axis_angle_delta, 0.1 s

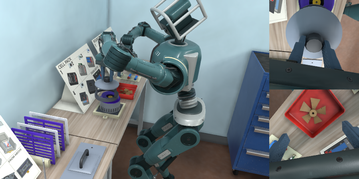R 322 -133 148, 0 0 -100, 51 86 0, 110. L 355 162 234, 0 1 -100, -99 12 1, 35. Base. Camera 13 1313 807, 15 -87 -47, -98 -20 7

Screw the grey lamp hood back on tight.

right position: 0.0 0.0 0.0
left position: 0.0 -4.6 -0.9; rotation: -0.38 0.60 0.71 0.7; gripper: 0.0
base: 0.0 0.0 0.0
